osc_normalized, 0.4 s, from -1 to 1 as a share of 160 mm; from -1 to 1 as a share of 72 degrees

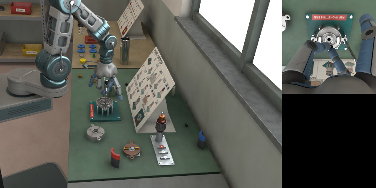R 411 -106 124, -1 -1 -100, 93 36 -1, 1, tips 0 -10 157, 97 0 156, 0 10 157, -98 0 156. Base. Camera -248 -1313 919, 51 70 -50, 83 -55 8

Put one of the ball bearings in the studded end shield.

[0.000, 0.007, -0.101, 0.000, 0.000, 0.000, 1.00, 0.000, 0.000, 0.000, 0.000, 0.000, 0.000, 0.000, 0.000, 0.000, 0.000, 0.000, 0.000, 0.000, 0.000, 0.000]
